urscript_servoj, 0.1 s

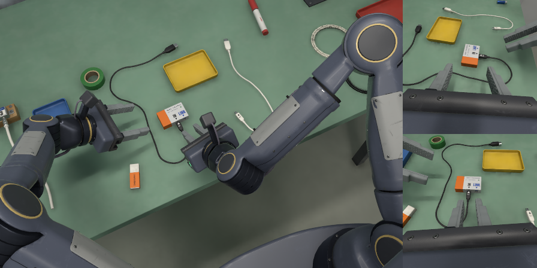R joints -5 60 45 122 50 -74 116, 466 57 66, 79 16 -59, 22 -97 3, 20. L joints 23 41 8 89 38 57 58, 542 168 78, 17 -81 -56, -98 -19 -3, 63. Torso joints 447. Camera 56 160 899, 43 -13 -89, -36 -93 -4
servoj([-0.0793, 1.0513, 0.7939, 2.1242, 0.8703, -1.2846, 2.0241]) # right
rq_move(208) # right
servoj([0.3943, 0.7197, 0.1406, 1.5456, 0.6693, 0.9962, 1.0131]) # left
rq_move(109) # left
set_torso([0.447])

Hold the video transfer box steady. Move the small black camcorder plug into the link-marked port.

servoj([-0.1182, 1.1180, 0.7662, 2.0762, 0.8565, -1.3629, 2.1037]) # right
servoj([0.3618, 0.7862, 0.1244, 1.4752, 0.6201, 1.0313, 1.0290]) # left
